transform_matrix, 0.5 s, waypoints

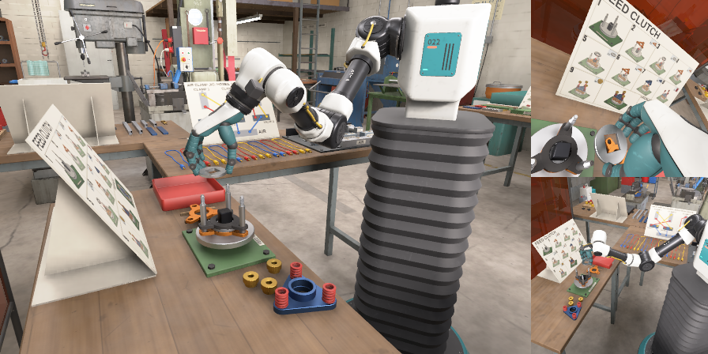R 560 -418 153, 0 0 -100, 45 -89 0, 49, tips 15 14 124, 22 80 126, 4 75 125, -12 72 122, -28 74 109. Base. Camera 1155 -40 373, -87 -37 -33, -40 92 1
matrix: 0.893 0.451 0.001 0.560 0.451 -0.893 -0.001 -0.418 0.001 0.002 -1.000 0.153; gripper: 0.049; thumb: 0.015 0.014 0.124; index: 0.022 0.080 0.126; middle: 0.004 0.075 0.125; ring: -0.012 0.072 0.122; little: -0.028 0.074 0.109
base: 0.000 0.000 0.000

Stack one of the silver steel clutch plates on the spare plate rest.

matrix: 0.705 0.709 -0.004 0.514 0.709 -0.705 0.001 -0.479 -0.002 -0.004 -1.000 0.073; gripper: 0.034; thumb: 0.017 0.037 0.121; index: 0.021 0.064 0.123; middle: 0.004 0.070 0.124
